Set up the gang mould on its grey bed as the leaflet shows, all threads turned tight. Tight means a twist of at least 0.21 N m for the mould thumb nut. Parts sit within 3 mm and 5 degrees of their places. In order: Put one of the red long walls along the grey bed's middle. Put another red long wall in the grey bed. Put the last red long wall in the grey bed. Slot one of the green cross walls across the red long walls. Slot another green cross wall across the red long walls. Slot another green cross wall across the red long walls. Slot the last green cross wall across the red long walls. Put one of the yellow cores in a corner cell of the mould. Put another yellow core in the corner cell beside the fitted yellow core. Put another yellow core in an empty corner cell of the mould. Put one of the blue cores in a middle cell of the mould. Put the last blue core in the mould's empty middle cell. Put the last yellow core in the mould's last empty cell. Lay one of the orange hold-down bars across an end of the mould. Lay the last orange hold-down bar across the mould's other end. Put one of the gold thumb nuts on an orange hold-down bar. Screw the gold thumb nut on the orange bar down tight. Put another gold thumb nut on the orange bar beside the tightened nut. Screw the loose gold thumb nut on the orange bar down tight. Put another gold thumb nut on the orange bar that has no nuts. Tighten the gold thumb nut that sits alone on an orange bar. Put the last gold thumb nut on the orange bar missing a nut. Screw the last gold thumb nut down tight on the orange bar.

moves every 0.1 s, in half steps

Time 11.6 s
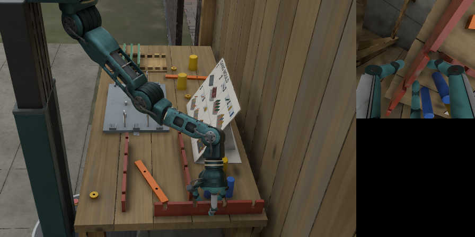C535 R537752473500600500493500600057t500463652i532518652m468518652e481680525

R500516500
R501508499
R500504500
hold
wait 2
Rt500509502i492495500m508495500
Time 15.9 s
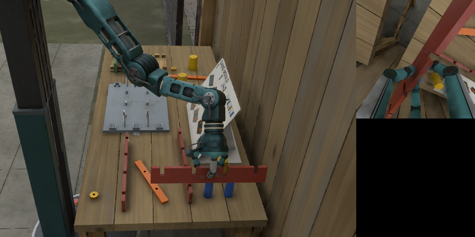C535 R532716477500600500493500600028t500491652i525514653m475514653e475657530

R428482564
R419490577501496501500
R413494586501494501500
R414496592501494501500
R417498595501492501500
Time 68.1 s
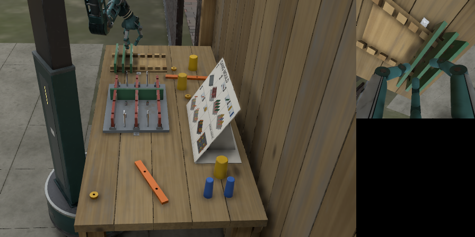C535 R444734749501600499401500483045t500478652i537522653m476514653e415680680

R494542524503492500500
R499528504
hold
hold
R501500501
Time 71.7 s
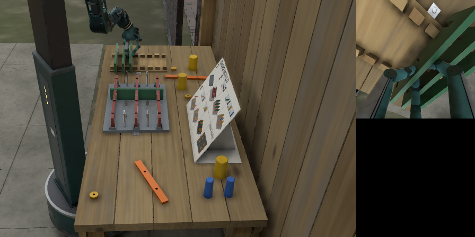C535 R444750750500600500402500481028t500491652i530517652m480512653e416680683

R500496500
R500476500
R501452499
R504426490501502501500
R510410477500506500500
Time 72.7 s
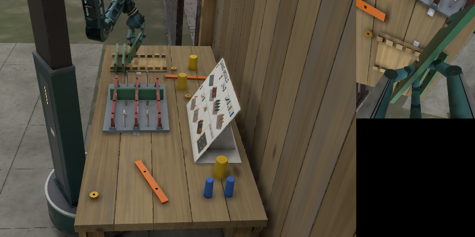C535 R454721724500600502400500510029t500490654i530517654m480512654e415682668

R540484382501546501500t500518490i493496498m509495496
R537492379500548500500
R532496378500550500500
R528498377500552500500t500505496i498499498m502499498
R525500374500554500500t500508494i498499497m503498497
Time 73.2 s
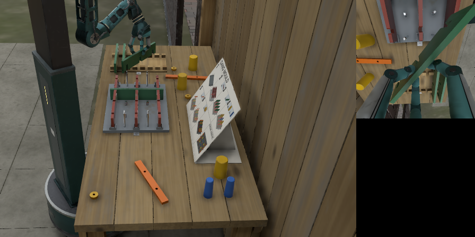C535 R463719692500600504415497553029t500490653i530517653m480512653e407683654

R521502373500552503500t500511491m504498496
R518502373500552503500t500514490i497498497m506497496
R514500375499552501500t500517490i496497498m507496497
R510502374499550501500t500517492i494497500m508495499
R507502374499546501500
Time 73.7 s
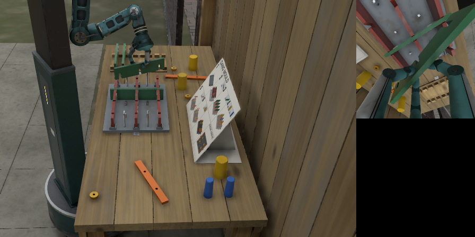C535 R467720658499600506449494586028t500491652i530517652m480512652e397681655

R502502372499544501500
R500504373499540501500
R498508374499536501500
R495522390499530501500
R494536411497522503500
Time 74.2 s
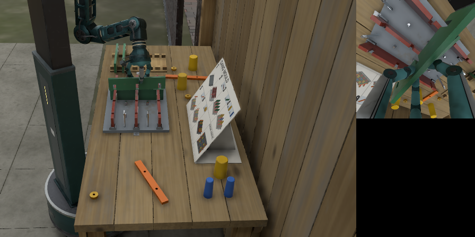C535 R466723627499600508479492597028t500491652i530517653m480512653e403682663

R496544448496512502500
R500540479
R498526496499502499500
hold
hold
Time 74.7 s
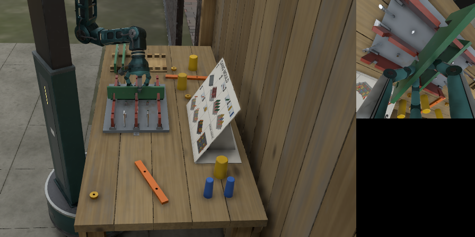C535 R465730622500600507483493598028t500491652i530517653m480512653e404682663

hold
hold
hold
hold
R501502499501500501500
R501504499503498503500
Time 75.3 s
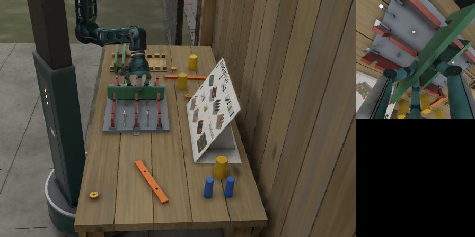C535 R465730622500600507483493598028t500491652i530517653m480512653e404682663

R501510499
R500518500
R500526500
R499528501
R499526501
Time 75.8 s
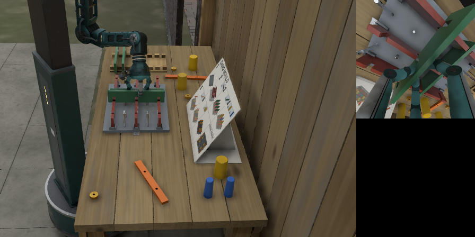C535 R466736622499600508482492598028t500491652i530517653m480512653e404682663

R500526500
R500524500
R499524499
R499526499
R500528500
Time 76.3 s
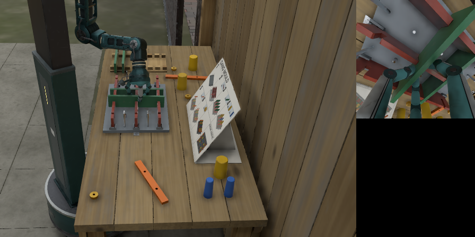C535 R465743622499600508482492598028t500491652i530517653m480512653e404682663

R501526499t500505499i498499500m502499499
R500520500t500508498i497498500m504498498
R499514499t500511497i496498499m505497497
R500508497t500514494i495497498m506496496
Rt500516491i494496497m507496496
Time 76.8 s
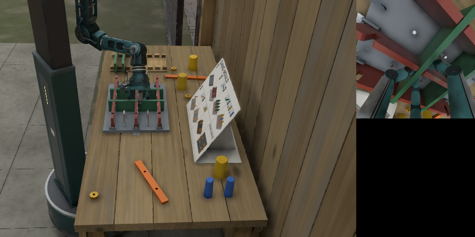C535 R465748622499600508482492598029t500491654i530517653m479512653e404682663

Rt500518489i493496497m509495496
hold
hold
Rt500491499i508505500m498501500
Rt500492499i510506500m496502500
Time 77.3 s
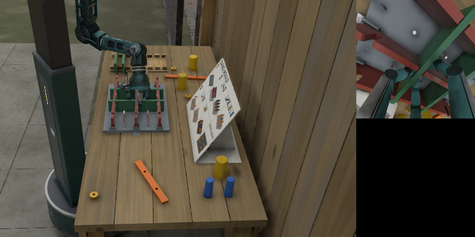C535 R466748622499600508483492598029t500490653i530517652m479512653e404682663

Rt500492498i510506500m495503500
Rt500490500i509505500m495503500
R500500500t500493501i501501500m497501500
Rt500496502i498499500m501499500
Ri496498500m503498500
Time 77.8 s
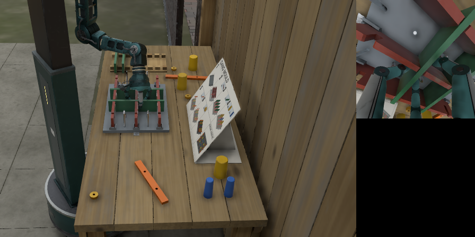C535 R466748622499600508482492598049t500477652i540523652m474515653e404682663

hold
Ri498499500
hold
hold
R500490500
R500476503m502499499
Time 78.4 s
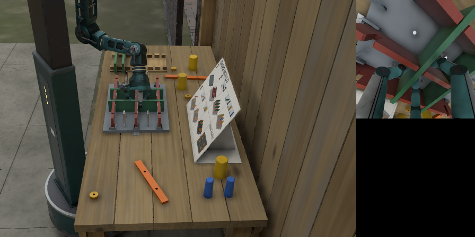C535 R465747622499600508482492598045t500478653i537521652m476514653e404682663

R498460517500496500500
R497454536500490500500
R515460570500474500500m499500500
R533472600500460500500t500501499
R541480618499454501500
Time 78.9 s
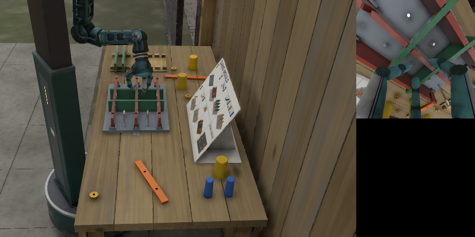C535 R469737636498600507465493593044t500478653i537521653m478513652e399682662

R541488624499452501500
R536492627500450500500
R524494628501452499500
R512494630501454499500
R499496632501454499500
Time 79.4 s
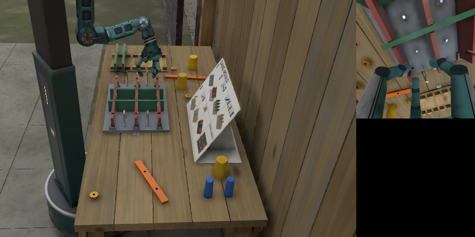C535 R476734670495600502428495569044t500479652i537521653m477513652e405683657

R489498631501454499500
R479500630501456499500
R466500626501458499500
R455498624501458499500
R443500619500460500500
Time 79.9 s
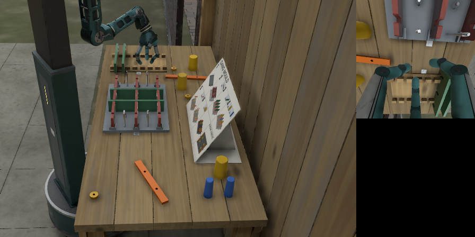C535 R468734704497600499406497534044t500479652i537521653m477513652e412683660

R436500615503460500500
R427502610503462500500
R419502604501462499500
R414502598501464499500
R411504592503466500500
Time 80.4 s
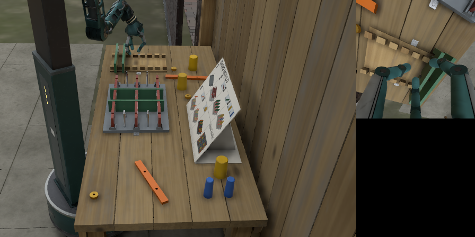C535 R448734732499600499400499499044t500479652i537521653m477513652e414682670

R416508586503470500500
R430512574503474500500
R459520552501484501500
R484524529501494501500
R496516513
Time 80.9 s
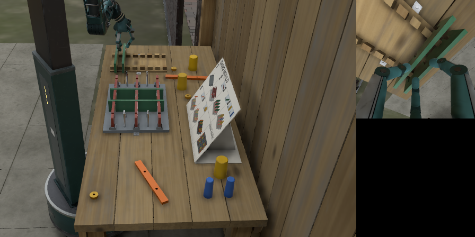C535 R433738749500600499402500481044t500479652i537521653m477513652e413680680

hold
hold
hold
hold
R501506501
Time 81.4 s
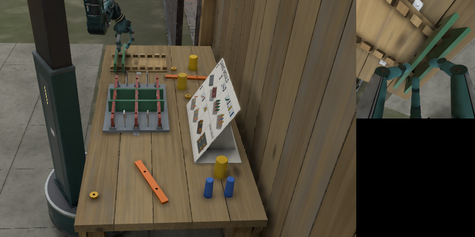C535 R433739749500600500402500481044t500479652i537521653m477513652e413680680

R503512500
R503518500
R501524499
R500528500
R500528500
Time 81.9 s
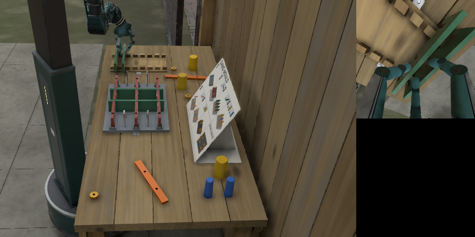C535 R433744749499600500402499481044t500479652i537521652m477513652e413680680

R500524500
R500520500
R500514500
R500508500
hold
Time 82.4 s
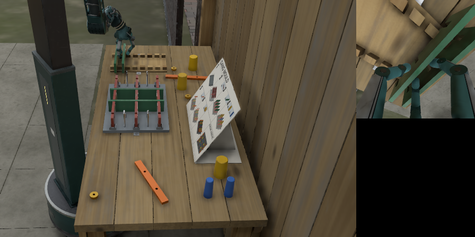C535 R433749749500600500402500481044t500479652i537521653m477513652e413680681

hold
Rt500509501i492495500m504498501
hold
Rt500511500m504498500
Rt500509498
Rt500513496i497499500
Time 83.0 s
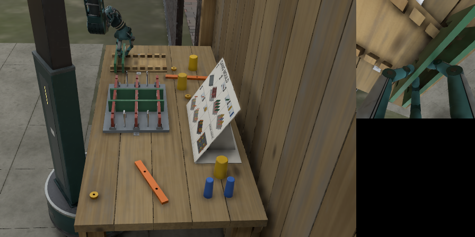C535 R433749750500600500402500481030t500488653i530517653m480511653e413680681

Rt500516494i496498500m502499499
Rt500518492i494497499m504498498
Rt500520489i493496498m505497498
Rt500522486i491495497m507496497
Rt500523485i490494497m509495497
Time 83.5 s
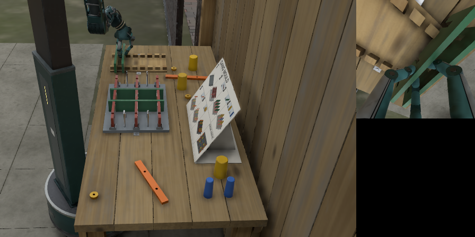C535 R434749749500600500402500481029t500491653i530517653m480512653e413680681

hold
hold
R499486499
R500468497
R505444491500502500500
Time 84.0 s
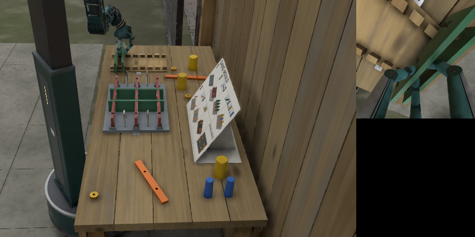C535 R433746749500600500402500481028t500491653i530517653m480512653e413680680

R516430479499504499500t500503498i498499499m502499499
R548432460499512499500t500505497i497498499m504498498
R579444440499522501500t500508495i496498498m505497497
R594456429499528504500t500512493i494497498m507496497
R597466423499532504500t500515490i493496497m508495496
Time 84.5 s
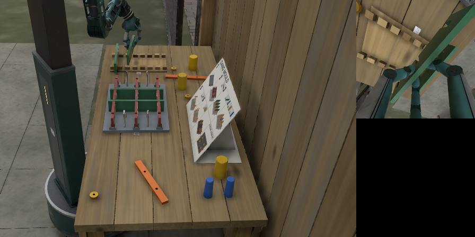C535 R448730737498600500400498496029t500490653i530517652m480512653e415682673

R594474418499532501500t500517490i492496497m509495496
R588478412499532501500
R582480407499532501500
R577482400499532501500
R571486395499532501500
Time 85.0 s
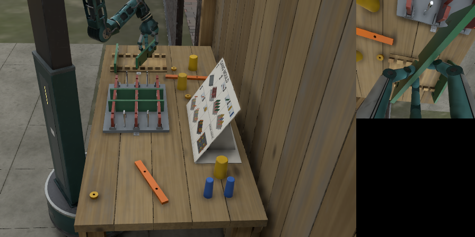C535 R472724713495600501404495526028t500490652i529517652m480512652e418682667

R564488391499534501500
R555488386499534501500
R545488382500534500500
R535492378500534500500
R527492376499534501500
